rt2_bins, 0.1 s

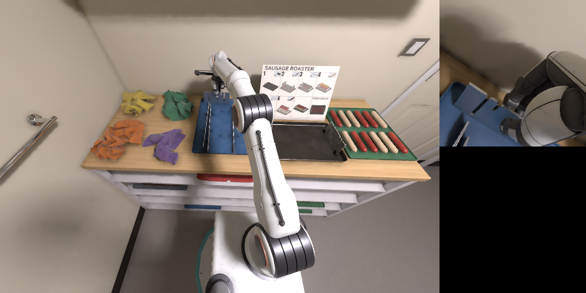R 884 224 937, -1 0 -100, 100 1 -1, 0, tips 21 56 176, 34 77 178, 8 76 178, -14 57 88, -30 57 79. Base. Head 3 53. Camera 18 162 1535, 60 3 -80, 5 -100 0

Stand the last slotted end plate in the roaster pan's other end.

0 125 125 143 129 128 133 255 128 128 128 128 128 128 128 128 128 128 128 127 128 128 127 128 128 128 128 128
